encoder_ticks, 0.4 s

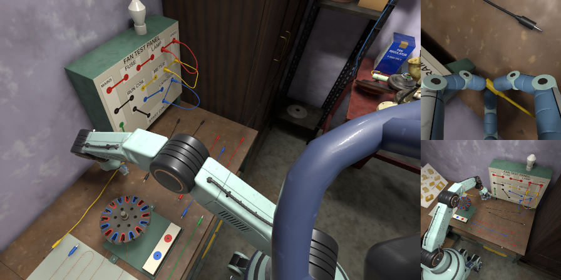R joints -1 50 60 -24 59 -83, 652 -74 61, 8 -35 -93, -10 93 -36, 11, tips 0 -16 132, 12 6 132, -11 5 132. Torso joints 265. Base. Camera 140 236 852, 26 -58 -77, -88 -46 5
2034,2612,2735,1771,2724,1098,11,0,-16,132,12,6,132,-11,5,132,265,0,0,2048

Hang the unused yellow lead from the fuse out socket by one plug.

2068,2478,2964,1745,2542,981,0,0,-15,131,7,5,129,-6,3,129,265,0,0,2048
